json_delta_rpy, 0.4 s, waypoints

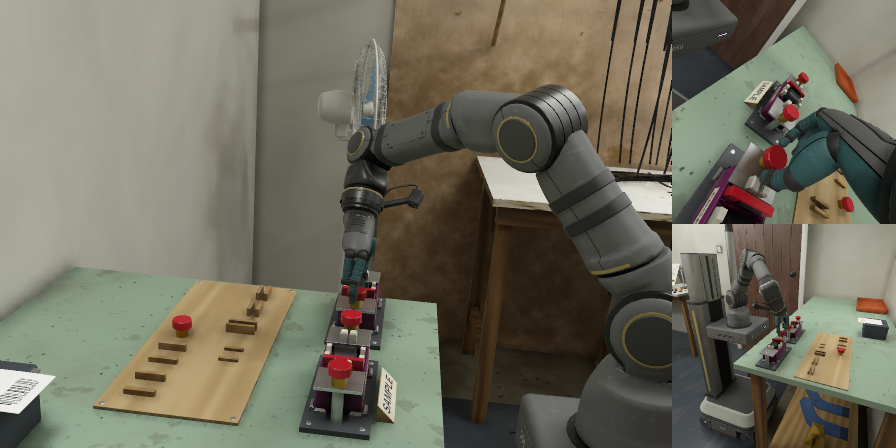R 413 -194 86, 0 -1 -100, 17 99 -1, 22, tips 13 15 105, 13 64 105, 6 36 62. Base. Camera 386 771 485, 6 -95 -30, -99 -8 6

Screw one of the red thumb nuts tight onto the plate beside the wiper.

{"arm": {"position": {"x": -0.6, "y": 0.2, "z": 0.0}, "rotation": {"roll": 0.7, "pitch": 0.3, "yaw": 31.6}, "thumb": {"thumb_x": 0.2, "thumb_y": 0.1, "thumb_z": 0.0}, "index": {"index_x": 0.0, "index_y": -0.3, "index_z": 0.0}, "middle": {"middle_x": 0.0, "middle_y": 0.0, "middle_z": -0.2}}, "base": {"forward": 0.0, "left": -0.3, "turn_left": 0.0}}
